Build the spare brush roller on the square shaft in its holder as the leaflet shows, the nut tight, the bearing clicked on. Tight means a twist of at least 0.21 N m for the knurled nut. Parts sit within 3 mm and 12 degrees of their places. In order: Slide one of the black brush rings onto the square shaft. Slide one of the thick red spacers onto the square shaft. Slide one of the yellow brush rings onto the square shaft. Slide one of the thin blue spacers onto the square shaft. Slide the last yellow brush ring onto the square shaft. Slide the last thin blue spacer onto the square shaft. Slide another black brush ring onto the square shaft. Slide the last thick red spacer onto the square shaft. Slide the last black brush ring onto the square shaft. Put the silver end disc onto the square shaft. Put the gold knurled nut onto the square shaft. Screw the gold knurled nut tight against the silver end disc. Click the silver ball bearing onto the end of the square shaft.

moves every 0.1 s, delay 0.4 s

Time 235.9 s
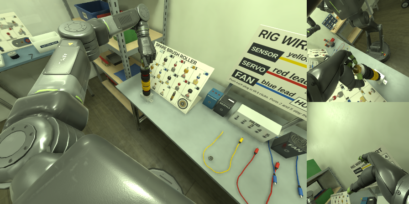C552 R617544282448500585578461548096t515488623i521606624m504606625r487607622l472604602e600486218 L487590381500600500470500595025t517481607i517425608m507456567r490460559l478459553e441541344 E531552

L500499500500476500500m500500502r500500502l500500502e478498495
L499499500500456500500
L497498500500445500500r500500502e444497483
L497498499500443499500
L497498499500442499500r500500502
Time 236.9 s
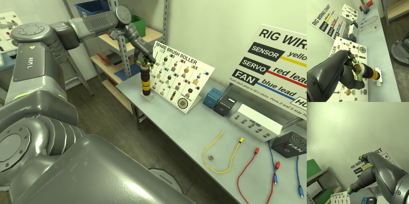C552 R617543282448500585578460548096t515488623i521606624m504606625r487607622l472604602e600485218 L486589382499600500401499516026t516481606i517425607m506456574r490459566l478461559e412539333 E531552

L500499499501457499500
L500499498501457499500
L500499498500456500500
L501498499500454500500
L501498500500450500500
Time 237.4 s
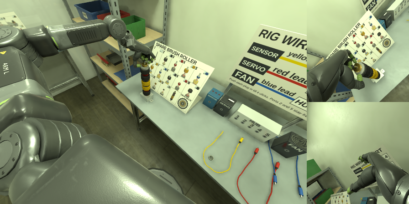C552 R617543282448500585578460548096t515488623i521606624m504606625r487607622l472604602e600485218 L486589382500600500421500439026t516481606i517425607m506456574r490459566l478461559e401539325 E531552

L501499500500447501500e533483520
L501499499500444501500
L501499499500443501500
L500500499499442501500e552487521
L500500498499442501500
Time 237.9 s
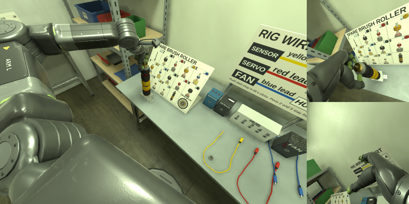C552 R617543282448500585578460548096t515488623i521606624m504606625r487607622l472604602e600485218 L486589382501600500493500400026t516481606i517425607m506456574r490459566l478461559e409535330 E531552

L500499498499442501500e552493515
L501499497499451501500t500496500i500504500
L501499498499471501500i500505500e525497505
hold
Lt501498500i501505500
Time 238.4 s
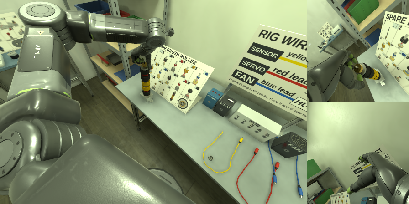C552 R617544282448500585578461548096t515488623i521606624m504606625r487607622l472604602e600486218 L486590381501600500580499440026t516481606i517425607m506456574r490459566l478461559e432529340 E531552

Li501505500
Lt500498500
Lt500497500i500505500
Lt500496500i500505500
L499499499500509500500t500498499i500502499
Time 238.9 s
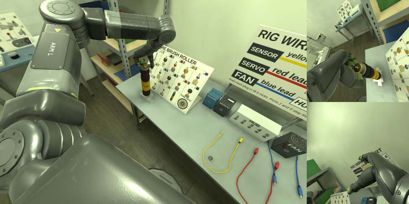C552 R617544282448500585578460548096t515488623i521606624m504606625r487607622l472604602e600486218 L486590381500600500593500462018t517477606i517433607m506456574r490459566l478461559e439529341 E531552

L499499499500529500500t501489496i502510495m500500498r500500498l501500498
L498500500500548500500t502480491i504518489m500500497r500500497e462499490
L498499500500556500500t502476489i505522486m500500497l501500497
L498499499500558499500t502477489m500500497r500500497
L499500500500558499500t502475488i505524485m500500497r499500497l500500498e448512479
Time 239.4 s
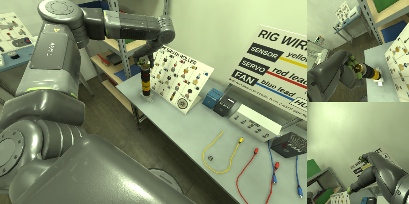C552 R617544282448500585578461548096t515488623i521606624m504606625r487607622l472604602e600486218 L486590381500600499585500447014t517474606i518435607m507456574r490459566l479461559e435529340 E531552

L499500500501558499500m500500497l500500498
L500500500501555499500m500500497r500500497l500500498
L500500500500552499500
L500500500500549500500m500500497r500499497l500499498
L500500500500546499500e486507490
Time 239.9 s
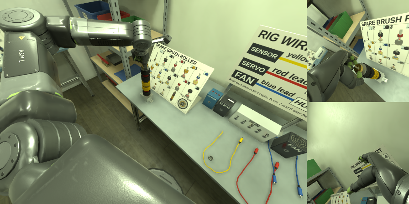C552 R617544282448500585578460548096t515488623i521606624m504606625r487607622l472604602e600486218 L486590382500600500500500400013t518473607i518435608m507456569r490460561l479461555e411533332 E531552

L500500500500543499500m500500497r500499498l500499498
L500500500499542499500
L500501500499541499500m500499498r500499498l500499498
L500501500500543500500
L500501499500546500500
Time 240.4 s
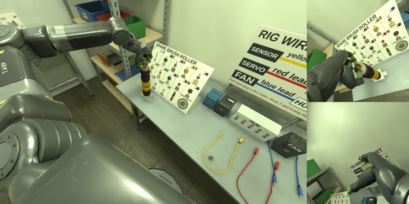C552 R617544282448500585578460548096t515488623i521606624m504606625r487607622l472604602e600486218 L486590382500600500425500434012t518473607i518435608m507456565r490459558l478460553e401538325 E531552

L501501499499549500500
L500501499499553500500
L500501498500556500500e546501525
L500501498500558500500
L500501498499559501500
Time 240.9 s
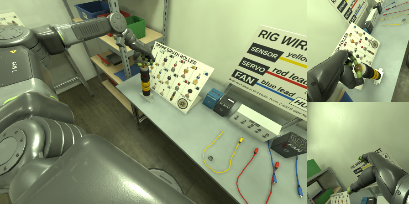C552 R617544282448500585578460548096t515488623i521606624m504606625r487607622l472604602e600486218 L487590382500600500400500505013t518473607i518435608m507455563r490458556l478459551e409540331 E531552

L500501497499559501500e562499518
L500500497499551501500t501483493i503518491r500499500
L500500498499529501500t500496499i500505499r500499500
L499500498500508501500t500501500i499500500r500501500
L497500499500497501500t499502500i498498500r500501500
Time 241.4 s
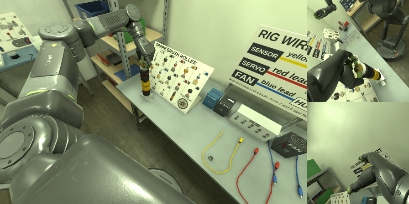C552 R617544282448500585578461548096t515488623i521606624m504606625r487607622l472604602e600486218 L487590382501600501451500587013t518473607i518435608m507455563r490458556l478459551e435540343 E531552

L497500499500495501500t500503500i500498500
Lt500503500i500497500
Lt499507499i499492499m500501503r500501502l500501501
Lt499506500m500501507r500501506l501502505
Lt499504500m500502507l500501504
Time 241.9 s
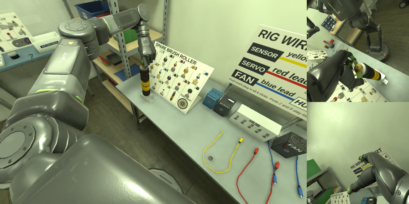C552 R617543282448500585578460548096t515488623i521606624m504606625r487607622l472604602e600486218 L487590382501600500471500596016t517475607i518433609m507455563r490458556l478459551e441540344 E531552

Lt500501500m500501507l500501503
Lm500500505r500500502l500500502
L499499499500496500500r500500502
L499499500500478500500
L499499500500458500500r500500502l500500502e459500491
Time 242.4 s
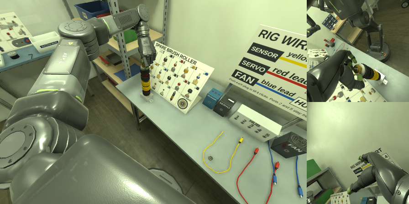C552 R617544282448500585578461548096t515488623i521606624m504606625r487607622l472604602e600486218 L487590381500600500470500595025t516481607i517425608m507457570r490459562l478460555e441540344 E531552

L498498500500445500500r500500502
L498498499500443500500m500500501
L498498499500443499500r500500502l501500502e445497475
L499498499501444499500
L500498498500446499500
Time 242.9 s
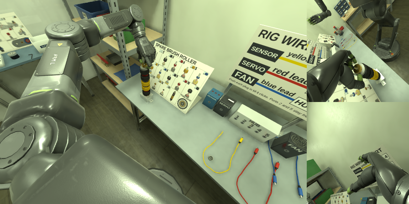C552 R617544281448500585578461548096t515488623i521606624m504606625r487607622l472604602e600486218 L487590382499600500428499570026t517481606i517425608m507456574r491460565l478461558e427540340 E531552

L500498498500449499500
L500498498501453499500
L500499499501456499500
L500499499500457499500e491495492
L500499499500457500500
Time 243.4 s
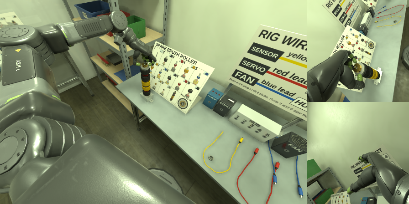C552 R617543282448500585578460548096t515488623i521606624m504606625r487607622l472604602e600486218 L486590382499600499402499481026t517481606i517425608m507456574r491460566l479461559e405540329 E531552

L501498498500457500500
L501499498500455500500
L500499499500450500500
L500499500500446501500
L501499500500445501500
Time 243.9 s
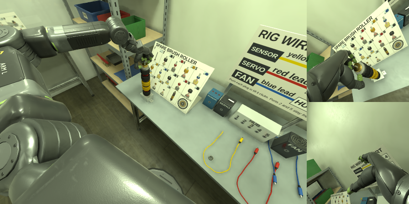C552 R617543282448500585578460548096t515488623i521606624m504606625r487607622l472604602e600486218 L486590382500600499442500419026t517481606i517425608m507456574r491460566l479461559e402538326 E531552

L501499499500443501500e548483523
L501499498500442501500
L501499498499442501500
L501501498499442501500e553495516
L501500498499449501500t500496500i500504500e546488509
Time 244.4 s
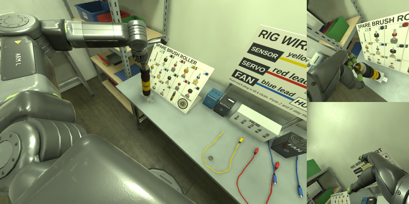C552 R617544282448500585578460548096t515488623i521606624m504606625r487607622l472604602e600486218 L486590382501600500530500404026t517481606i517425608m507456575r491460566l479461559e417532335 E531552

L500499498499470501500t500495500i500505500
L499498498499489501500t500496500i500505500
Li500505500
Li501505500
Lt500498500i500505500
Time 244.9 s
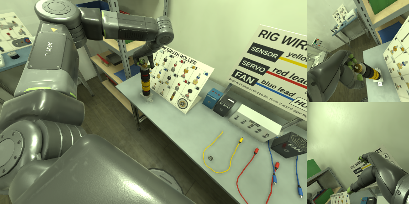C552 R617544282448500585578461548096t515488623i521606624m504606625r487607622l472604602e599486218 L486590381500600500592500461021t517479606i517428608m507456574r491460566l479461559e438527341 E531552

Lt501497500i501505500
Lt500496500i500502500
L500499499500507500500t500495498i501506497m500500499r500500499
L499499499500527499500t501486494i503514492m500500497r500500497l500500498
L498500500500546499500t503478489i505522486e462498490
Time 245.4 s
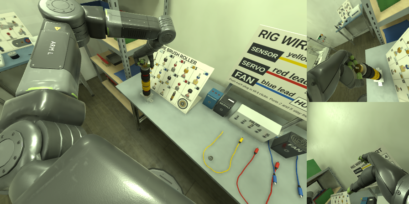C552 R617544282448500585578461548096t515488623i521606624m504606625r487607622l472604602e600486218 L486590381500600500592500462015t517475607i517434608m507456574r491460566l479461559e439527341 E531552

L497499500500556499500t502477489i505522486m500500497r499500497l501500497
L498499499501558500500t502475488i505524486m500500497r499500497
L499499500501558500500t501475488m500500497l501500498e448513480
L500500500500557499500i505524485m500500497r500500497l500500498
L500500500500556499500m500500497l500500498
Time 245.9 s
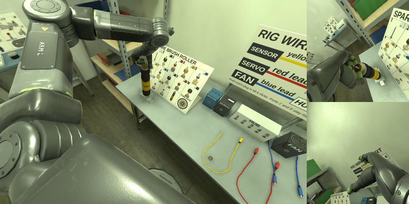C552 R617544282448500585578461548096t515488623i521606624m504606625r487607622l472604602e600486218 L486590381500600499559499420013t519473606i518435607m507456571r490460564l479460557e426527338 E531552

L500500500500553499500
L500500499500549499500t500476487m500500497r500499497l500499498e477511485
L501500499500545499500
L501500499500543499500m500500497l500499498
L501500499499542500500
